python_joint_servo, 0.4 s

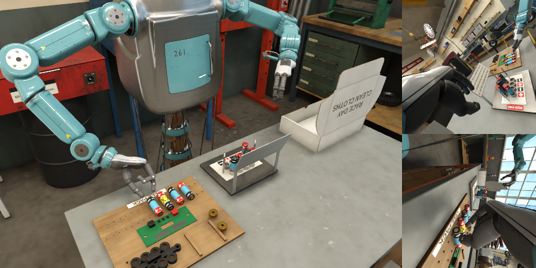R joints 29 81 -80 103 36 21 -37, 372 -346 909, 73 2 -68, 6 99 10, 12, tips 15 28 124, 15 66 125, 6 44 74. L joints 36 68 -47 127 69 -33 -1, 415 165 1084, 24 -31 -92, -56 73 -39, 30, tips 15 -24 124, 24 -69 125, 6 -69 125. Torso joints 425. Base. Camera 994 -622 1557, -66 51 -55, 61 79 0
right.servo_j([0.508, 1.416, -1.404, 1.805, 0.621, 0.366, -0.647])
right.gripper.move(0.012)
right.move_thumb(0.015, 0.028, 0.124)
right.move_index(0.015, 0.066, 0.125)
right.move_middle(0.006, 0.044, 0.074)
left.servo_j([0.628, 1.180, -0.818, 2.225, 1.212, -0.570, -0.023])
left.gripper.move(0.030)
left.move_thumb(0.015, -0.024, 0.124)
left.move_index(0.024, -0.069, 0.125)
left.move_middle(0.006, -0.069, 0.125)
torso.move(0.425)
base.move(0.000, 0.000, 0.000)

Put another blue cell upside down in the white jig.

right.servo_j([0.530, 1.332, -1.421, 1.693, 0.564, 0.385, -0.593])
right.gripper.move(0.011)
right.move_index(0.015, 0.065, 0.125)
right.move_middle(0.006, 0.043, 0.074)
